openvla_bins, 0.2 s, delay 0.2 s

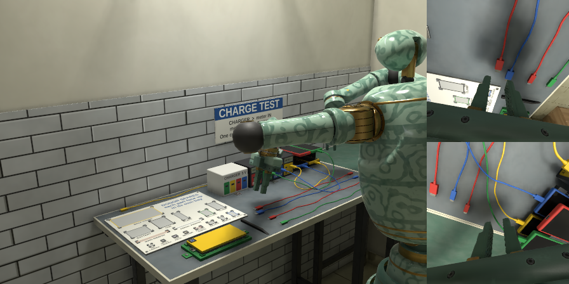R 499 22 1737, 7 89 45, -98 -3 22, 19. L 162 164 1427, -20 98 8, 61 18 -77, 26. Base. Camera 604, -3 -97 -26

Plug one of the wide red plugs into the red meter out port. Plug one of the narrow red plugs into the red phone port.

146 131 126 131 157 134 47 128 128 128 128 128 128 60 128 128 128
